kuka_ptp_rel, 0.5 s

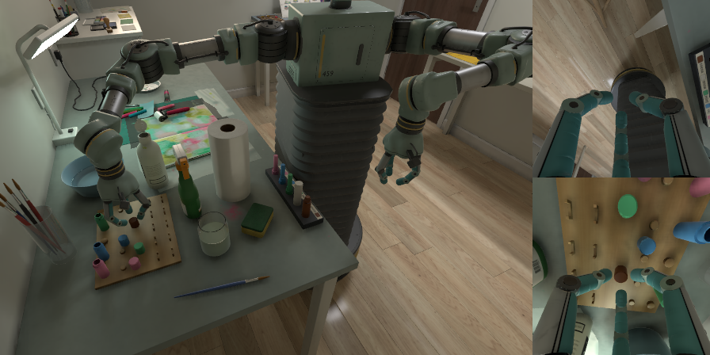R joints 79 84 -97 74 -111 86 -117, 362 -660 51, 0 0 -100, -15 -99 0, 31, tips 0 -24 147, 20 12 146, -20 12 146. L joints 99 20 -104 111 -113 92 -15, 428 43 138, -1 0 -100, 24 -97 0, 28, tips 0 22 147, 19 -11 147, -19 -11 146. Torso joints 325. Base. Camera 970 -395 648, -75 14 -64, 18 98 0

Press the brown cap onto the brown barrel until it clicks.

R: PTP_REL {A1 -2.52, A2 -0.96, A3 -0.47, A4 -1.20, A5 2.24, A6 -3.64, A7 0.90}
R: GRIP(31.8)
L: GRIP(27.9)
